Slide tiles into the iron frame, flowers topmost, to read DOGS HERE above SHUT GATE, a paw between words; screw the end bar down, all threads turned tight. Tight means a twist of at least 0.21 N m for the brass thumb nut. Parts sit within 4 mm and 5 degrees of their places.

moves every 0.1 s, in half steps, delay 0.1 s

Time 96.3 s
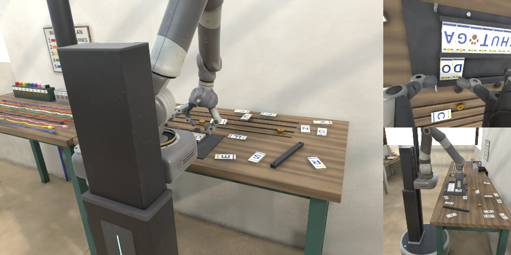C522 R503610531482598510414480546041t500467658i530624657m500531661r470625657e507472455

R609492498
R616492496498500496500
R619492496498500496500
R618492500497498495500
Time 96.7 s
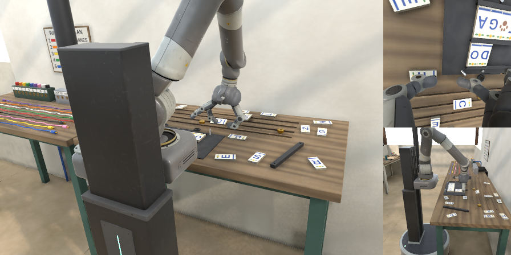C522 R528609531484598509413482546041t500467658i530624657m500531661r470625657e515476453

R616494499
R616494499498498496500
R618494498497500495500
R618498498497500495500
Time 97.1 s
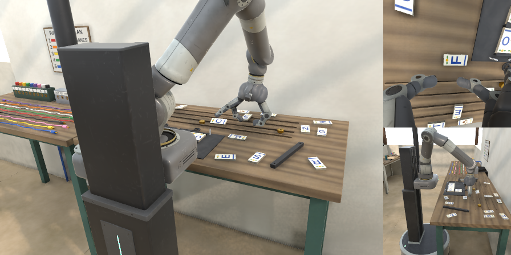C522 R554608530486599507412484545041t500467658i530624657m500531661r470625657e526483452

R618502500500498494500
R618504500500498494500e549548510
R616506499e549550513
R616506499498500496500e546552520
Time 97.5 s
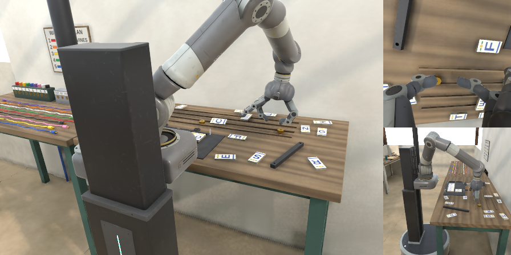C522 R581609529488599506411487544041t500467658i530624657m500531661r470625657e536493454

R616506499498498493500e543554526
R616506499498498493500e541558529
R616506499e541564535
R613508499498500496500e539568541
